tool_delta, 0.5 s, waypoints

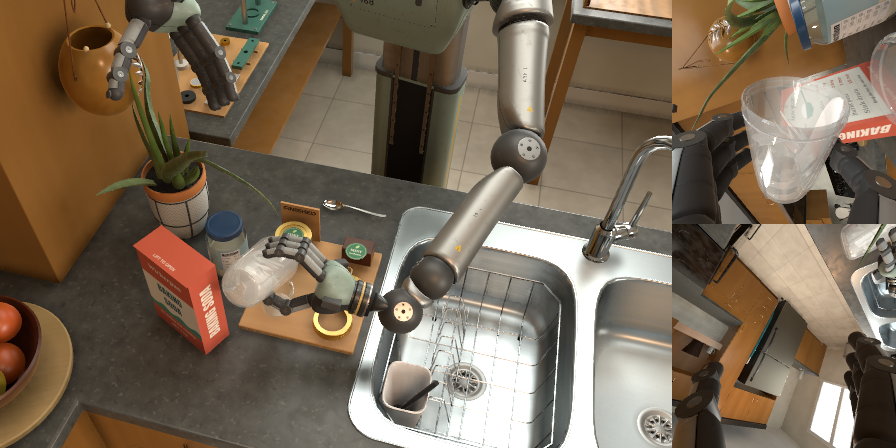R -206 521 698, 14 62 -77, 75 44 49, 126, tips 0 -75 145, 23 74 147, 0 74 147, -23 74 147. L -110 899 709, -95 -21 21, -28 89 -37, 75, tips 0 52 145, 23 -41 147, 0 -41 147, -23 -40 147. Base. Camera 1062, 0 74 67, 100 0 0

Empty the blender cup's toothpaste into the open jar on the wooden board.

R500500500 L505496500503501511485t500475498i500514499m500514499r500514499 B500500500
